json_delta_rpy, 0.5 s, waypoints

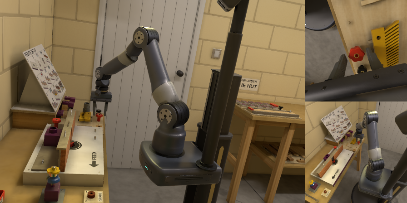R 319 -390 47, -1 0 -100, 100 -8 -1, 48. Base. Camera 540 1042 542, -33 -91 -26, -94 30 15

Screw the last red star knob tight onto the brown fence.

{"arm": {"position": {"x": 0.2, "y": -0.4, "z": -7.5}, "rotation": {"roll": -0.1, "pitch": 0.0, "yaw": 0.0}}}
